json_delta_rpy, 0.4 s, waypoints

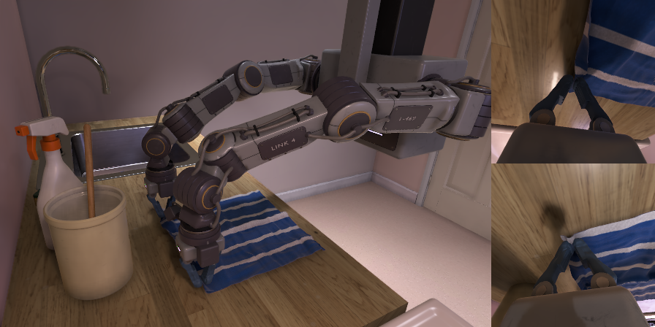R 526 -125 21, -1 0 -100, -100 0 1, 1. L 525 123 21, -1 0 -100, -100 0 1, 1. Base. Camera 679 550 440, -44 -80 -39, -88 47 3

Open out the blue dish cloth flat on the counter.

{"right": {"position": {"x": 2.7, "y": 0.8, "z": 0.0}, "rotation": {"roll": 0.0, "pitch": -0.3, "yaw": 0.0}, "grip": 0.25}, "left": {"position": {"x": 1.9, "y": -0.7, "z": 0.3}, "rotation": {"roll": -0.1, "pitch": 0.3, "yaw": -0.4}, "grip": 0.24}, "base": {"forward": -0.2, "left": -0.4, "turn_left": 0.0}}
